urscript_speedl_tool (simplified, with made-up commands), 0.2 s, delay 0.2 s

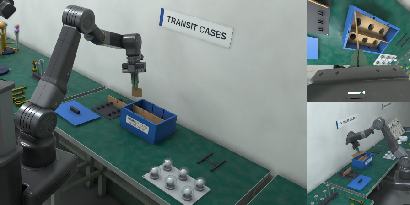R -13 719 1621, 15 94 -30, 94 -23 -25, 2. Base. Camera 1729, 5 44 90, 99 -11 0

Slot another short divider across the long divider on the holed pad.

speedl(in_tool([-0.028, 0.078, 0.083, 0.42, 0.50, 0.73]), a=5)
rq_move(255)
set_base([0.000, 0.000, 0.00])
